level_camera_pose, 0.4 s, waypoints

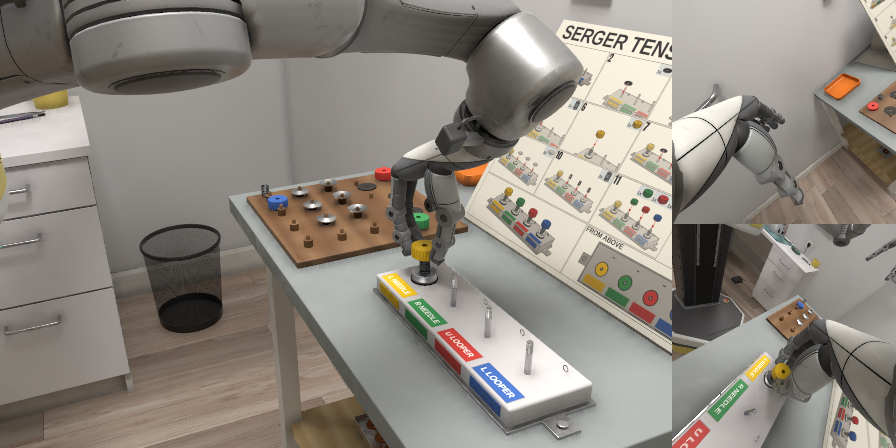R 86 335 675, 0 100 -1, -58 1 81, 20, tips 16 33 134, 26 68 135, 6 70 135, -11 44 63. L -97 134 1251, 0 100 0, -97 0 -24, 104, tips 9 10 133, 25 -112 135, 6 -113 135, -11 -113 131. Base. Camera 1222, -2 41 91, 100 4 0
R522584419500600499442501581020t500500500i500500500m500500500r500500500 L476534563500600500403500476104t500500500i500500500m500500500r500500500 B500500500

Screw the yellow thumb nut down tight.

R521584419500600500522500598005t501516495i498491497m500493497r500502497
